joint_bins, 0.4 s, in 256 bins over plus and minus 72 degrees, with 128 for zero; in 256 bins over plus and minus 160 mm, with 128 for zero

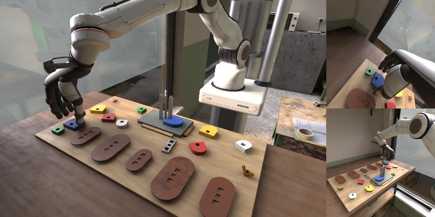R joints 19 47 62 -60 75 64, 734 -352 59, 0 1 -100, 2 -100 -1, 66, tips 22 23 177, 30 110 178, 6 110 178, -18 111 173, -40 114 155. Torso joints 459. Base. Camera 1054 184 380, -77 -44 -47, -51 86 1

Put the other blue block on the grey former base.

128 128 128 128 128 128 126 128 128 128 128 128 128 128 128 128 128 128 128 128 128 128 128 128 128 128
